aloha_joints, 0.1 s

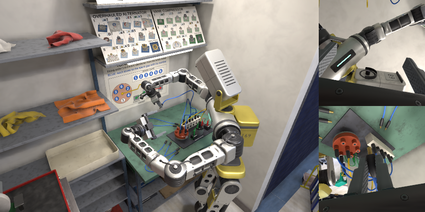R joints 109 52 -110 88 -75 115 23, 397 -354 285, -44 -23 -87, 21 -97 15, 14. L joints 83 33 -76 77 -15 92 -130, 388 38 412, -69 -71 -13, 41 -53 74, 110. Torso joints 475. Base. Camera 342 911 1043, 4 -86 -52, -100 -5 -1
[1.445, 0.573, -1.332, 1.351, -0.266, 1.600, -2.276, 1.00, 1.900, 0.915, -1.926, 1.537, -1.313, 2.009, 0.407, 0.12, 0.475, 0.000, 0.000, 0.000]

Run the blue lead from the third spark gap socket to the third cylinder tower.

[1.445, 0.573, -1.332, 1.351, -0.266, 1.600, -2.277, 1.00, 1.841, 0.772, -2.065, 1.504, -1.176, 1.963, 0.412, 0.00, 0.476, 0.000, 0.000, 0.000]
